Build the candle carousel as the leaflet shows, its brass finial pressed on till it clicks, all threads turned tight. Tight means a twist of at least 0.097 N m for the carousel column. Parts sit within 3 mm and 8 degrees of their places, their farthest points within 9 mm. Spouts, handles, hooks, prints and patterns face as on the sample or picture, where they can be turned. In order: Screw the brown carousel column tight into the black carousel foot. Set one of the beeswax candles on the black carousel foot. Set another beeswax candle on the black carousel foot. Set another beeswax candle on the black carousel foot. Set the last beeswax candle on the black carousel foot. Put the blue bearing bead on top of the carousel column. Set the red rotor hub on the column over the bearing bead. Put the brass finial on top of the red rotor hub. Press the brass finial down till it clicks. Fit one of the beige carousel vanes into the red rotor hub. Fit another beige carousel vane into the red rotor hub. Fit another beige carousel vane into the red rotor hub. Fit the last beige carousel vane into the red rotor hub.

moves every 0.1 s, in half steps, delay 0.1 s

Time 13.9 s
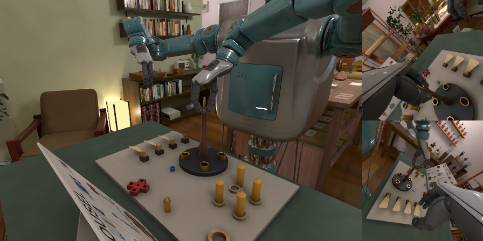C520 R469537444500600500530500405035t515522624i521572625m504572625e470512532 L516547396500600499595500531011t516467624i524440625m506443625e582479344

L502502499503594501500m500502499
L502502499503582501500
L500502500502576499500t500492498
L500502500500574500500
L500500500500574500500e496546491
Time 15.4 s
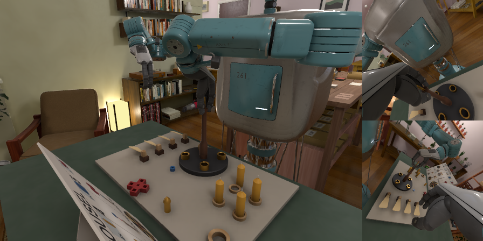C520 R468537444500600500530500405035t515522624i521572625m504572625e470513532 L516547396500600501435500424011t514467624i524440625m506442625e561500357

L502502496498600501500e453452560
L502500496497580499500
L501500497497556499500t503491497
L501502497498528501500
hold
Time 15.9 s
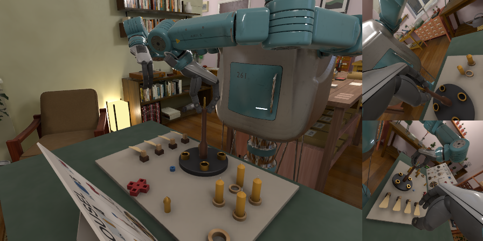C520 R468537444500600500530500405035t515522624i521572625m504572625e470513532 L516547397501600501401501486011t515468624i523441625m506442625e553494367

L502500496498502501500
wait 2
Lt501494499i499503499m500501500
Lt500499500i500501500
Lt500501500i500499500m500499500
Lt500501500i500498500m500498500
Lt501501500i500498500m500497500
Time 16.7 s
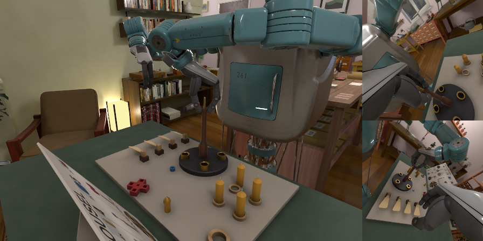C520 R468537444500600500530500405035t515522624i521572625m504572625e470513532 L516547396500600500401500488014t514470625i523440625m506441626e553494367

Lt501502500i500497500m500497500
Lt501505500i500494500m500492500
hold
Lt500501500m500496500
hold
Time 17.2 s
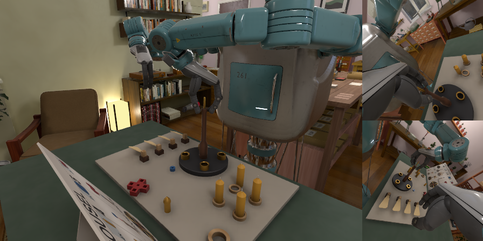C520 R469537444500600500530500405035t515522624i521572625m504572625e470513532 L516547396500600500401500487026t515475625i523434625m506433626e553494367

L500500500500492500500
L500500500500474500500e509496489
L500500500500450500500
L500500500500422500500
L500502500500402500500e545506444
